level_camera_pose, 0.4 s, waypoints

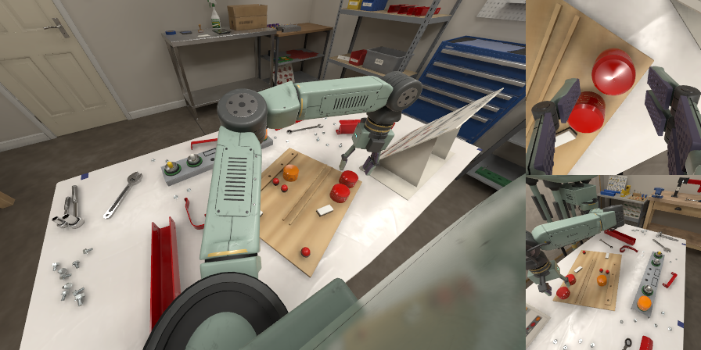R 309 416 416, 0 100 0, 99 0 -12, 69. Base. Head -29 48. Camera 505, 0 74 67, 100 0 0
R577604354500600500599500488069 B500500500 E500500

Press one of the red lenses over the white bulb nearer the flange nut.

R577617354500600499599500487069
